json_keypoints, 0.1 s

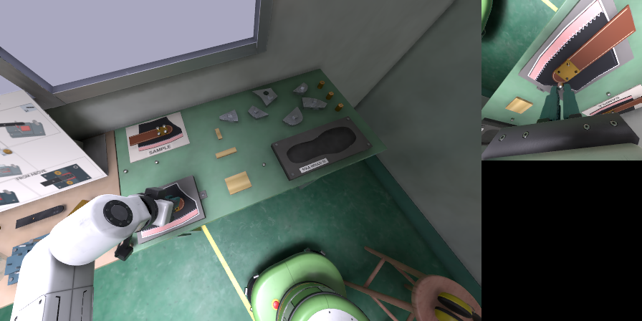R 637 329 80, 26 -17 -95, 56 83 0, 12. Base. Head -22 67. Camera 496 173 552, 36 -15 -92, -38 -93 0
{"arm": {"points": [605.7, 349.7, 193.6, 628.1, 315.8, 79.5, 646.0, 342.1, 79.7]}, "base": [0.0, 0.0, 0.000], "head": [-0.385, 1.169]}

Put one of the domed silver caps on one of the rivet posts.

{"arm": {"points": [600.1, 354.4, 184.0, 624.8, 325.1, 69.8, 636.3, 341.5, 69.8]}, "head": [-0.384, 1.168]}
